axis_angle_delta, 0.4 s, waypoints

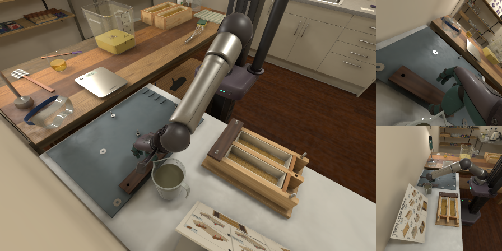R 650 56 50, 0 0 -100, 3 -100 0, 61, tips 15 9 124, 24 85 125, 6 85 125, -10 40 66, -21 39 60. Base. Camera 848 344 625, -55 -35 -76, -59 81 5

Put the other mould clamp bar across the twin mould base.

position: -0.1 0.1 -2.8; thumb: 0.0 0.0 0.0; index: 0.0 0.0 0.0; middle: 0.0 0.0 0.0; ring: 0.0 0.0 0.0; little: 0.0 0.0 0.0
